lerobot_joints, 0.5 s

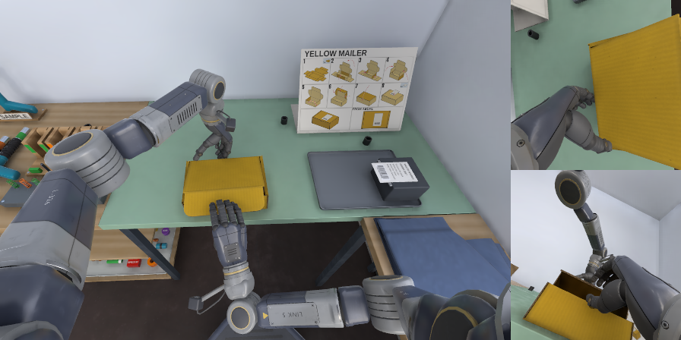R joints 25 20 -117 79 -99 -84 119, 401 86 863, 93 27 -24, 25 1 97, 24, tips 15 27 125, 21 67 125, 4 66 126, -12 67 122, -27 70 109. L joints 7 78 -80 38 72 -86 -25, 598 118 855, -30 53 -80, -47 65 60, 84, tips 15 3 124, 21 -96 125, 4 -96 125, -12 -96 122, -27 -96 107. Torso joints 545. Base. Camera 110 -3 1400, 62 -3 -78, -4 -100 0
{"right_j1.pos": 24.8, "right_j2.pos": 20.2, "right_j3.pos": -117.2, "right_j4.pos": 78.6, "right_j5.pos": -98.5, "right_j6.pos": -83.7, "right_j7.pos": 118.7, "right_grip.pos": 25, "right_thumb_x.pos": 15.1, "right_thumb_y.pos": 27.4, "right_thumb_z.pos": 124.7, "right_index_x.pos": 21.1, "right_index_y.pos": 67.1, "right_index_z.pos": 125.4, "right_middle_x.pos": 3.9, "right_middle_y.pos": 66.2, "right_middle_z.pos": 125.8, "right_ring_x.pos": -12.3, "right_ring_y.pos": 66.9, "right_ring_z.pos": 122.0, "right_little_x.pos": -27.1, "right_little_y.pos": 69.9, "right_little_z.pos": 109.4, "left_j1.pos": 6.5, "left_j2.pos": 78.4, "left_j3.pos": -80.0, "left_j4.pos": 38.5, "left_j5.pos": 72.0, "left_j6.pos": -85.6, "left_j7.pos": -25.0, "left_grip.pos": 88, "left_thumb_x.pos": 14.6, "left_thumb_y.pos": 3.2, "left_thumb_z.pos": 124.4, "left_index_x.pos": 20.7, "left_index_y.pos": -95.9, "left_index_z.pos": 125.0, "left_middle_x.pos": 4.4, "left_middle_y.pos": -96.5, "left_middle_z.pos": 125.1, "left_ring_x.pos": -12.4, "left_ring_y.pos": -96.4, "left_ring_z.pos": 121.8, "left_little_x.pos": -27.4, "left_little_y.pos": -95.9, "left_little_z.pos": 106.6, "t1.pos": 544.7, "forward.pos": 0.0, "left.pos": 0.0, "turn_left.pos": 0.0}

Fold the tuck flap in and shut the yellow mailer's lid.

{"right_j1.pos": 27.0, "right_j2.pos": 22.3, "right_j3.pos": -120.7, "right_j4.pos": 80.8, "right_j5.pos": -97.3, "right_j6.pos": -83.4, "right_j7.pos": 118.7, "right_grip.pos": 6, "right_thumb_x.pos": 15.2, "right_thumb_y.pos": 36.9, "right_thumb_z.pos": 124.7, "right_index_x.pos": 21.1, "right_index_y.pos": 57.6, "right_index_z.pos": 125.5, "right_middle_x.pos": 3.9, "right_middle_y.pos": 54.7, "right_middle_z.pos": 125.9, "right_ring_x.pos": -12.3, "right_ring_y.pos": 55.4, "right_ring_z.pos": 122.0, "right_little_x.pos": -27.2, "right_little_y.pos": 59.9, "right_little_z.pos": 109.5, "left_j1.pos": 7.4, "left_j2.pos": 78.2, "left_j3.pos": -79.9, "left_j4.pos": 39.3, "left_j5.pos": 71.8, "left_j6.pos": -85.9, "left_j7.pos": -23.4, "left_grip.pos": 88, "left_thumb_x.pos": 14.5, "left_thumb_y.pos": 3.0, "left_thumb_z.pos": 124.4, "left_index_x.pos": 20.7, "left_index_y.pos": -96.1, "left_index_z.pos": 125.0, "left_middle_x.pos": 4.4, "left_middle_y.pos": -96.6, "left_middle_z.pos": 125.1, "left_ring_x.pos": -12.4, "left_ring_y.pos": -96.6, "left_ring_z.pos": 121.7, "left_little_x.pos": -27.4, "left_little_y.pos": -96.5, "left_little_z.pos": 106.1, "t1.pos": 544.7, "forward.pos": -0.1, "left.pos": 0.1, "turn_left.pos": 0.0}
